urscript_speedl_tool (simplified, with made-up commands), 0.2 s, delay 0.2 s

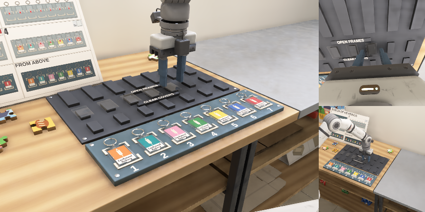R 39 293 695, 0 100 0, 81 0 58, 44. Camera 317, 1 47 88, 100 -2 0

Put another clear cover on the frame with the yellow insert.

speedl(in_tool([0.001, 0.000, 0.020, 0.00, 0.00, 0.00]), a=5)
rq_move(152)
